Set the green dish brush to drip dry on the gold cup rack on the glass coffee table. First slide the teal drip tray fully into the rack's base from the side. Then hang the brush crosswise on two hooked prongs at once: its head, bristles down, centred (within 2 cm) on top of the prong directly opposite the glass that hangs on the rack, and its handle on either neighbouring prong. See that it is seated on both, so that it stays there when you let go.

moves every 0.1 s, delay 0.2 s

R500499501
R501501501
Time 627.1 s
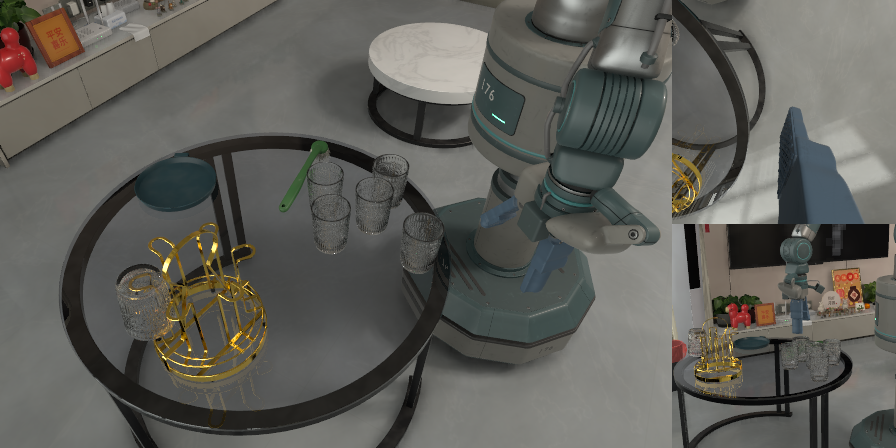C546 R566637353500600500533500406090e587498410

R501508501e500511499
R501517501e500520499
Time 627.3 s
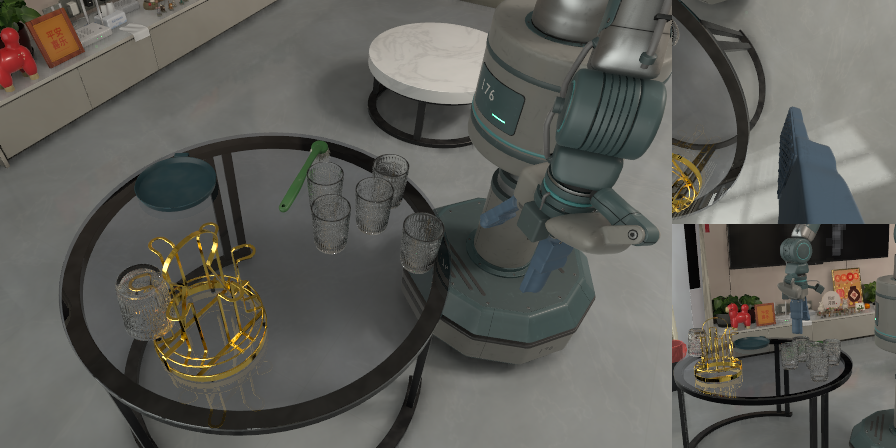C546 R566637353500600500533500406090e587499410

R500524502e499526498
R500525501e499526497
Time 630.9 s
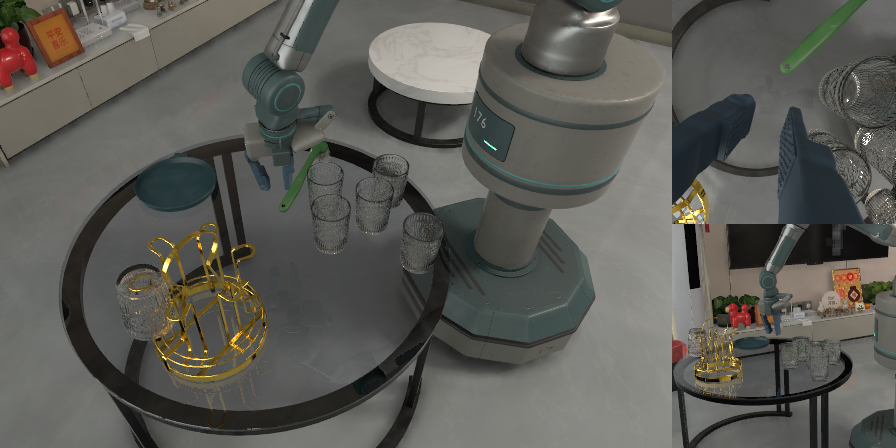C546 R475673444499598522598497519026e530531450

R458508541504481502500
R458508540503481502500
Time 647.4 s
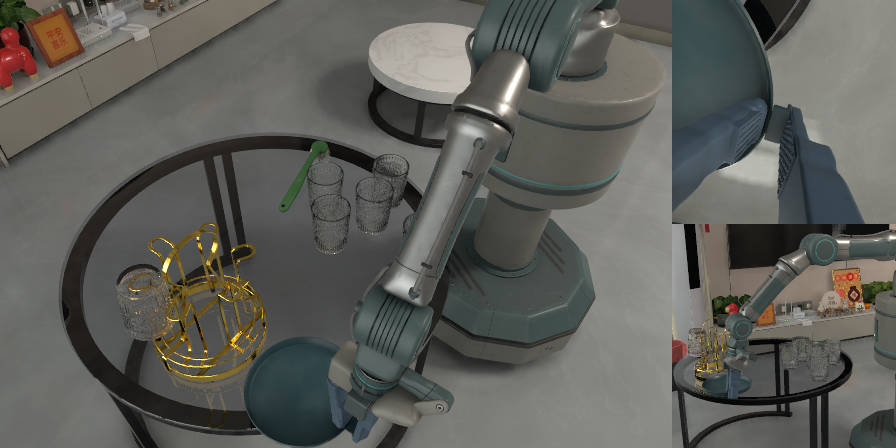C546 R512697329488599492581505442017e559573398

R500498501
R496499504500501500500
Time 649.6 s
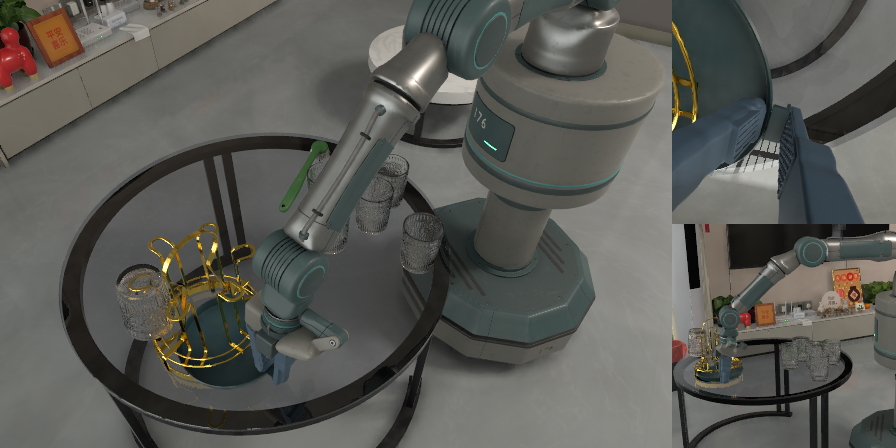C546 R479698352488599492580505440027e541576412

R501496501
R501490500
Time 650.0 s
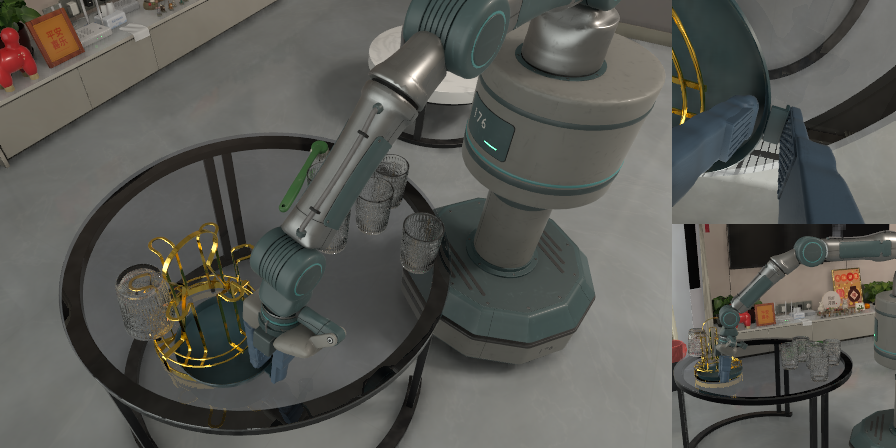C546 R479697353488599492580505440024e541576412

R507494498506499510496
R509501497507499512500
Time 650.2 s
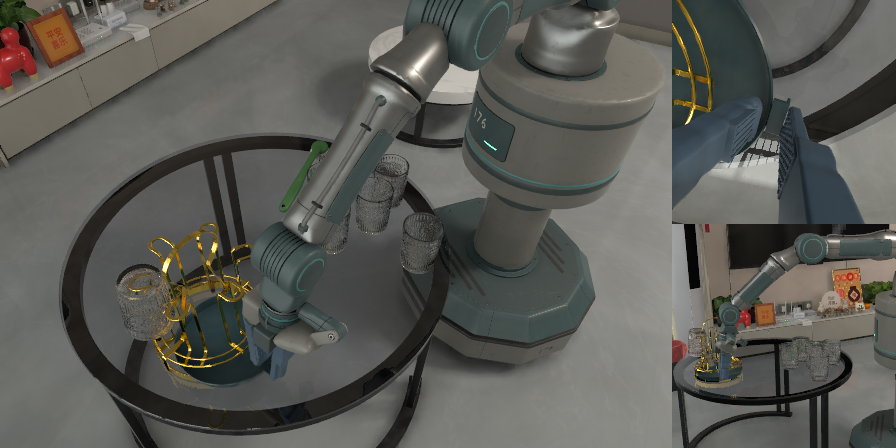C546 R479694352486599493580507440021e542573412

R508501496508499513497
R508501496508499513500
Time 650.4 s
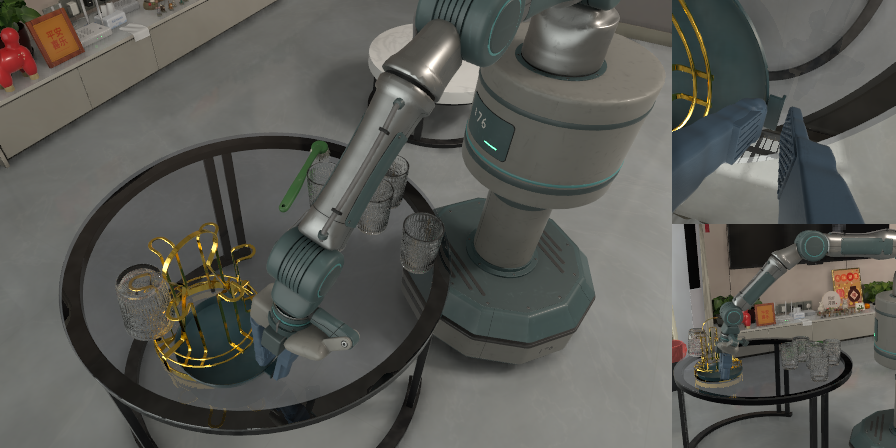C546 R481694352479598498579516441017e544571409

R507502496507499513494
R506508497505499510500
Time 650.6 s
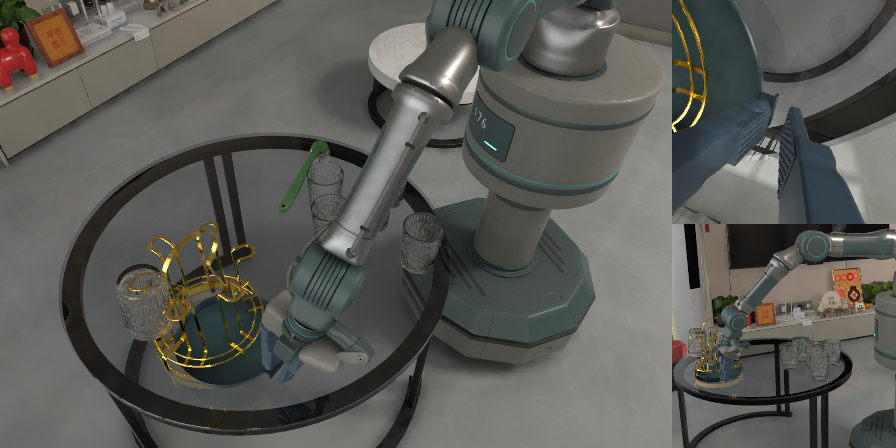C546 R483694350468595504577529443014e550571405

R503514500504499508494
R498516503
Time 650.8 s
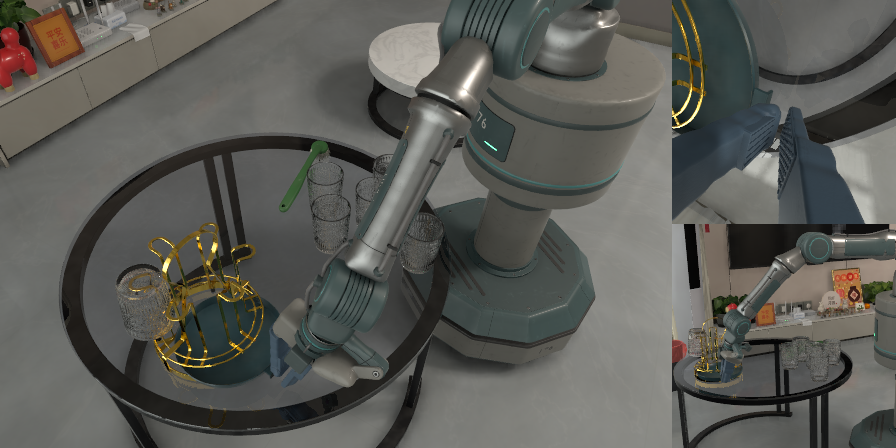C546 R484696349461592508575537445006e553573402

R493512506
R487506510
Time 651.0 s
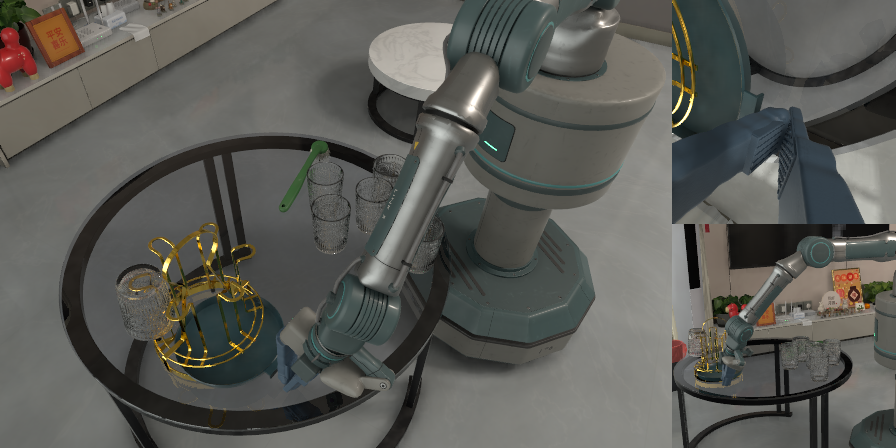C546 R484699350458590509574540446000e553575402

R484501512500500500500
R483498513
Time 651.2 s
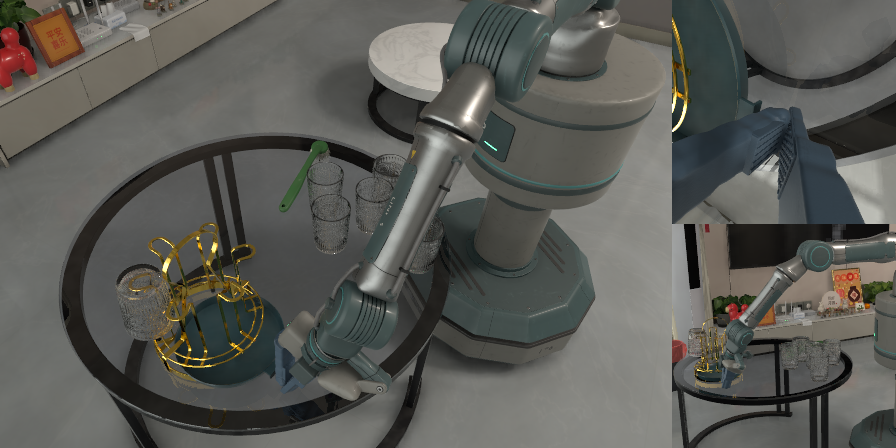C546 R481702352458590510574541446000e552579402

R483498514
R485498512
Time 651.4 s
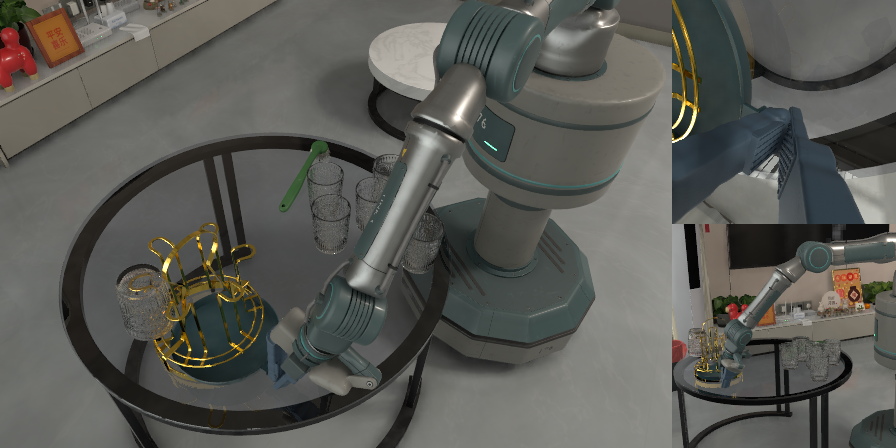C546 R478702354458590510574541447000e550580404

R486498511
R489498509
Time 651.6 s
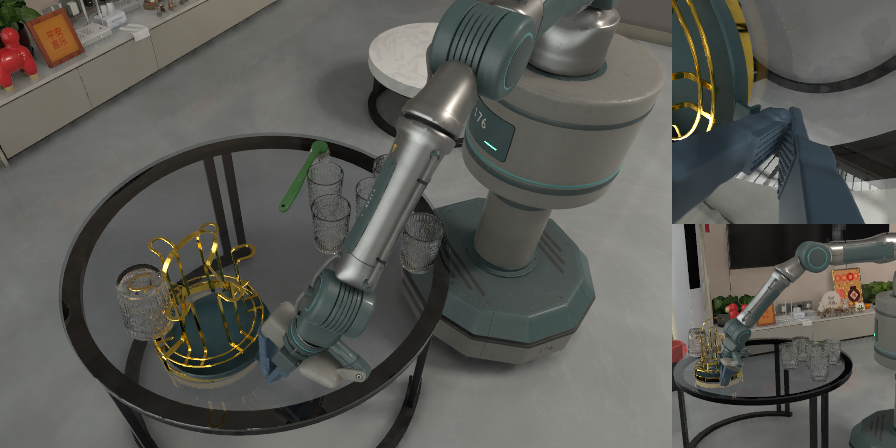C546 R474702357458590510574541447000e548580405

R492498507
hold
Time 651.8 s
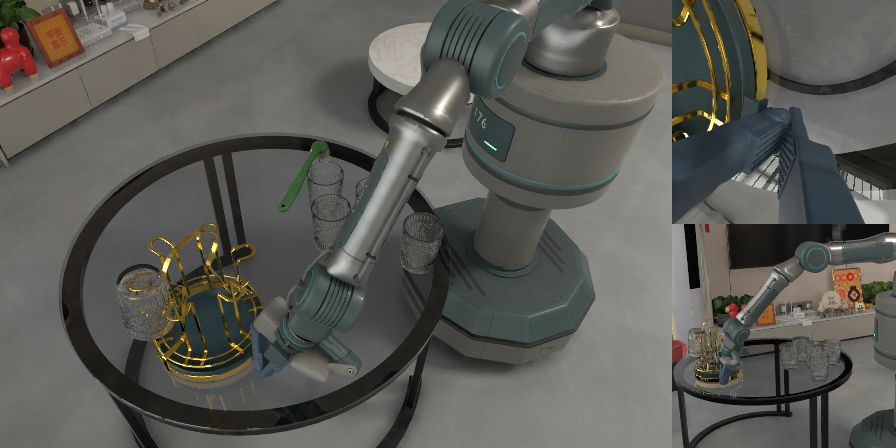C546 R472702358458590510574541447000e547580407

hold
hold
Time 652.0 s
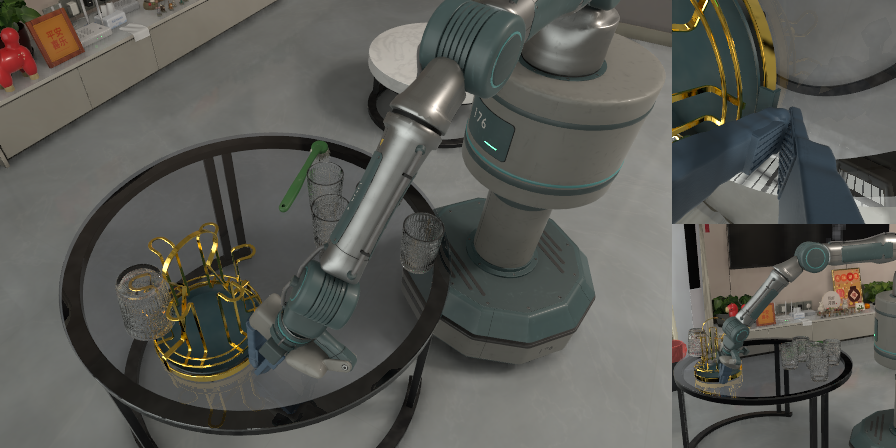C546 R471702359458590510574541447000e546580407

hold
hold
R500499502
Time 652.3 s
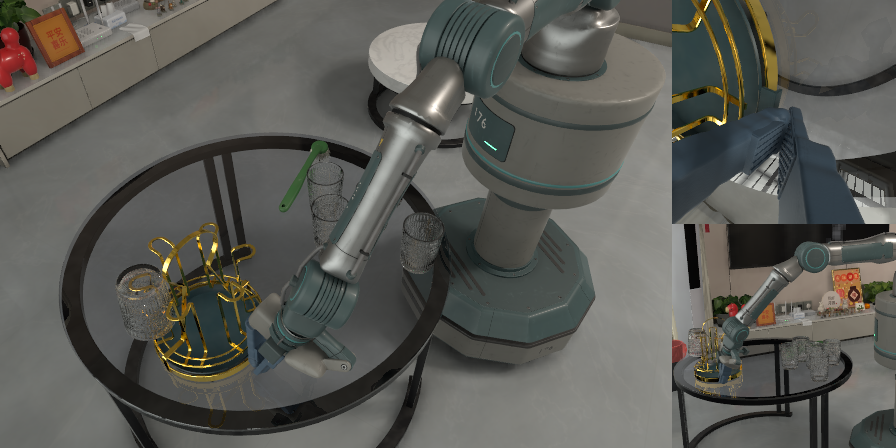C546 R471702359458590510574541446000e546580407

hold
hold
R501498501
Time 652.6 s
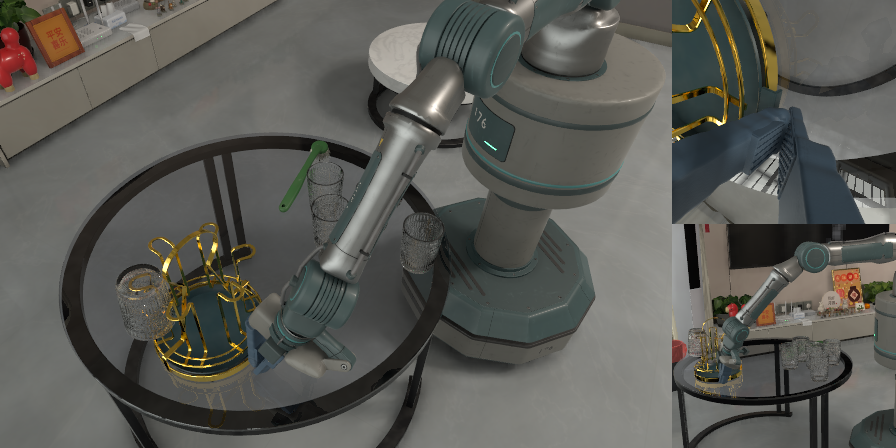C546 R471702359458590510574541446000e546580407

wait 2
R507496496
R516492492500500500510
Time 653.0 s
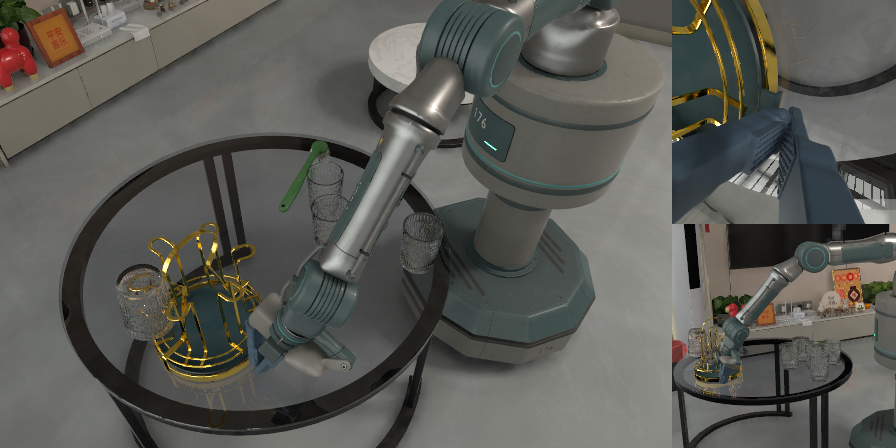C546 R471702359458590510574541446000e546580407

R527482492498499499507
R535473497497498498510
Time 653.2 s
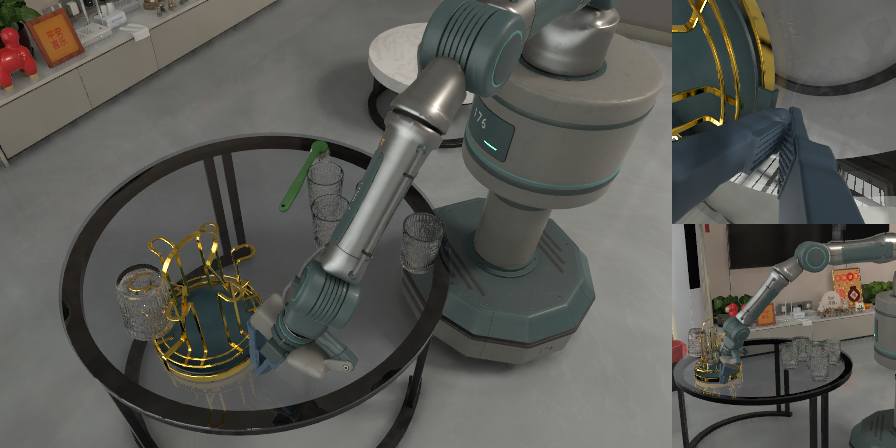C546 R473702358458590510574541446000e547580407

R538466509496497497500
R536464523496497497511
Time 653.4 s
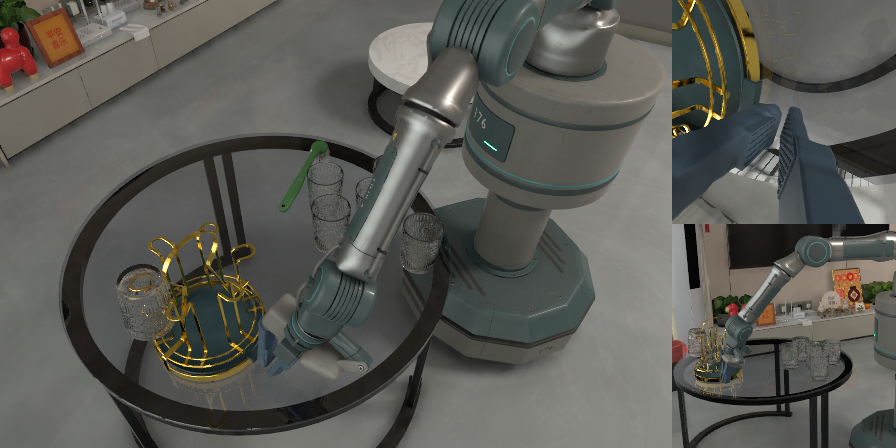C546 R480696356458591507575539447004e550569405

R528462534495497496500
R520461540495497496505
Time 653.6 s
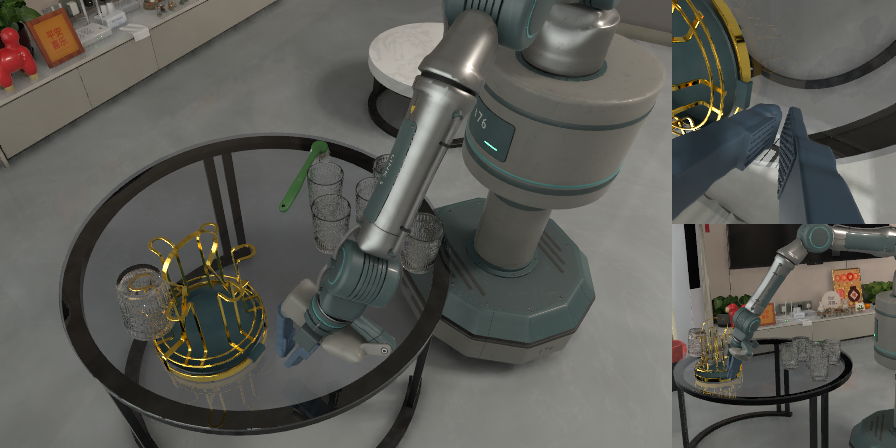C546 R488689360460591503577536447015e552556406

R509463545496497496500
R501465547496497496505
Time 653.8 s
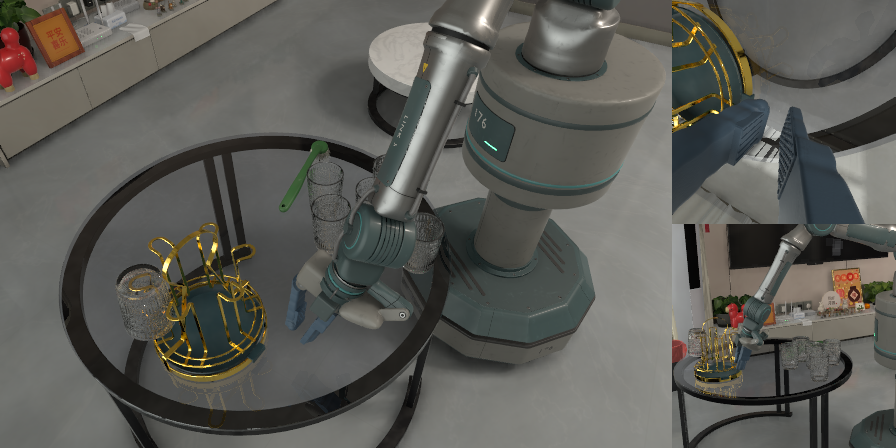C546 R492681367462592499579532448020e553543411

R490469549496497495500
R483473549496497495505
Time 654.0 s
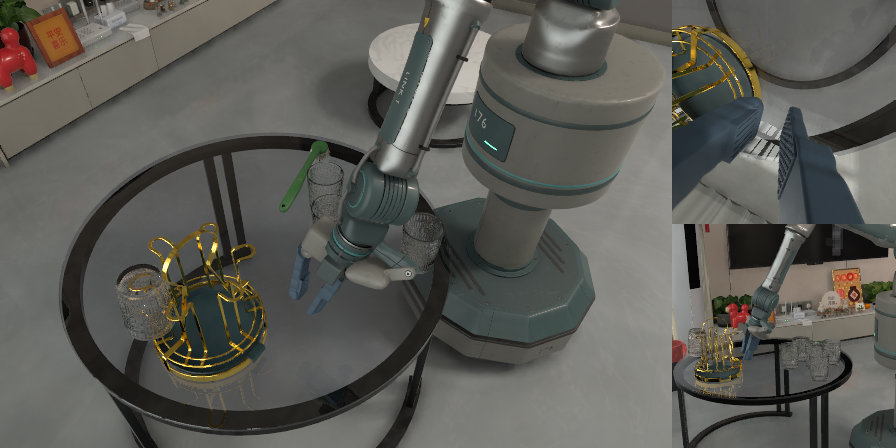C546 R493676374463593496581529449024e552537414

R477481546496498496500
R475487541497498497505
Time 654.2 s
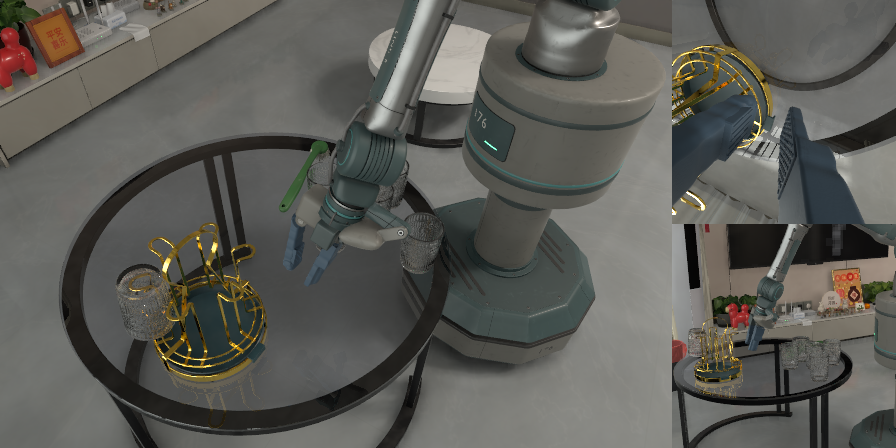C546 R490669384467594492583525450029e550529422

R473492538497498497500
R474496536497497497500
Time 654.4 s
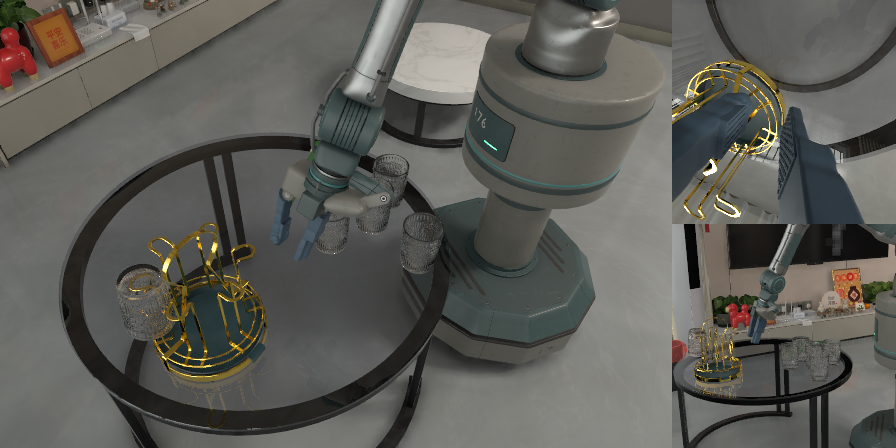C546 R486666393469594488584521450034e547524430

R474500537497497497505
R475504540496497497500
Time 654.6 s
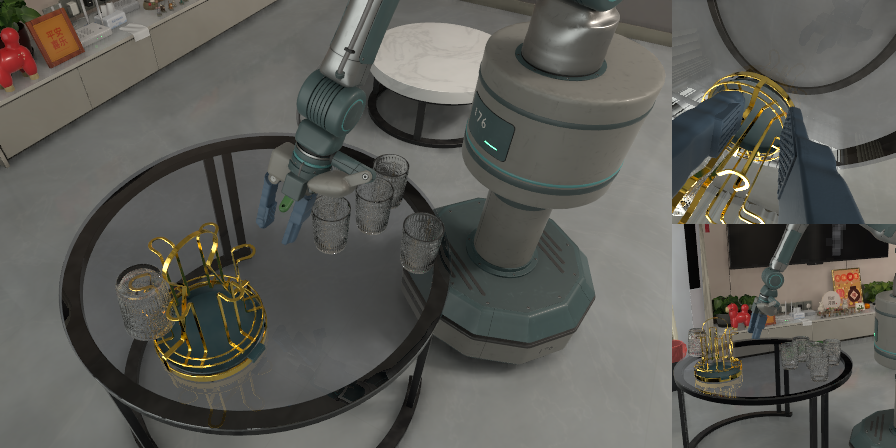C546 R480665400471595486585518451035e543523436

R476507545496497496500
R482510550496497496500
